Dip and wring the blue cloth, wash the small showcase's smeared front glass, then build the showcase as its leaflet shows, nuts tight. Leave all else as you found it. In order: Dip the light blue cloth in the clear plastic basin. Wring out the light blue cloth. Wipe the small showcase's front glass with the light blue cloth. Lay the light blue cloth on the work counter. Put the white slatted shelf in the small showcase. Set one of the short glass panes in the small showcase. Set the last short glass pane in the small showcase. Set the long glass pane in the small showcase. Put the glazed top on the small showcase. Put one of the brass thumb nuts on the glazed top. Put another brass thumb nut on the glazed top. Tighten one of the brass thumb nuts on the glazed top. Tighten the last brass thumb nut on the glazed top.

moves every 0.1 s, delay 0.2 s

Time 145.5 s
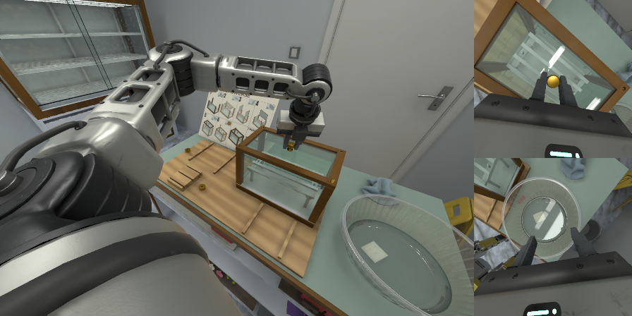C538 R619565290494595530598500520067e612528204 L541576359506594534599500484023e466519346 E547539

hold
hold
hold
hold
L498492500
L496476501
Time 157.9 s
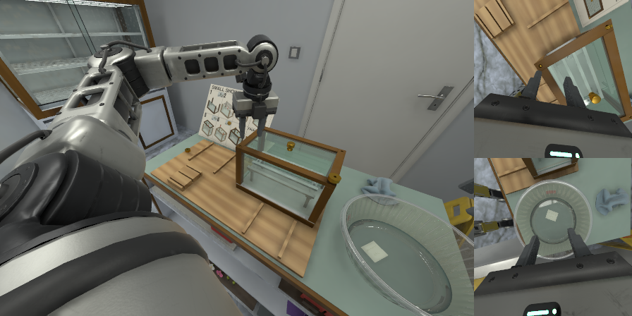C538 R603563298486598515558496581056e607525218 L507567363496599515597501524044e441520343 E547539

R487498506498481497500 L459508533504493501500
R487499507499481498500 L459513532504493501500
R487499507499482498496 L461518530504494501500
R487499506499482498500 L463522529503494501500
R487499506499482498500 L463526529503494502500
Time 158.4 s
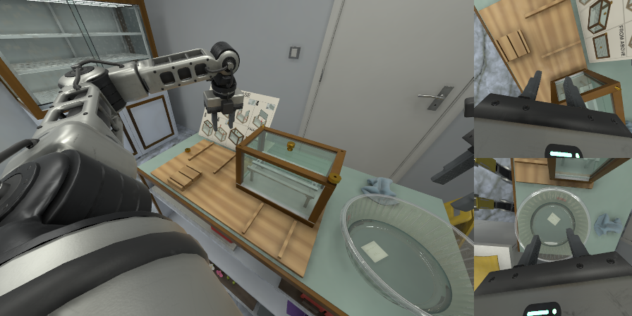C538 R596562301486599507526496596047e604524226 L484571381491597521593500537044e427527338 E547539

R487499507499482498500 L464530528503495502500
R487499507500482498497 L465532527503495501500
R487499507500481498500 L465533527503495501500
R487499507500481498500 L466533527502495501500
R488499507500482498500 L466533527502495501500
